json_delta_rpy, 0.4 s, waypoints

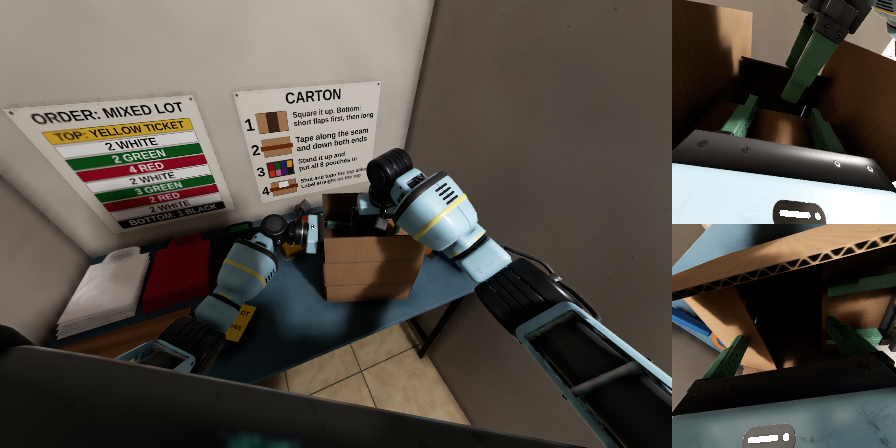R 565 -28 226, 20 2 -98, -21 98 -2, 110. L 555 43 200, 21 -96 -16, -98 -22 0, 70. Base. Head 9 41. Camera 94 13 650, 74 11 -66, 15 -99 0

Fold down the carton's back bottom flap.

{"right": {"position": {"x": -1.6, "y": 8.8, "z": -29.4}, "rotation": {"roll": 0.6, "pitch": 0.2, "yaw": 0.1}}, "left": {"position": {"x": -7.6, "y": 36.6, "z": 6.0}, "rotation": {"roll": -0.5, "pitch": 0.2, "yaw": 0.0}}, "head": {"pan": 0.2, "tilt": 0.1}}
